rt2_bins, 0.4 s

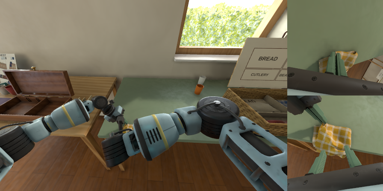R 432 82 73, 59 -5 -80, 33 -90 30, 50. L 549 138 25, 0 -56 -83, 0 -83 56, 2. Base. Head 3 39. Camera 192 4 539, 78 4 -63, 5 -100 0

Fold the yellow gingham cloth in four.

0 146 125 129 147 165 93 140 128 128 128 128 128 128 245 128 128 128 128 128
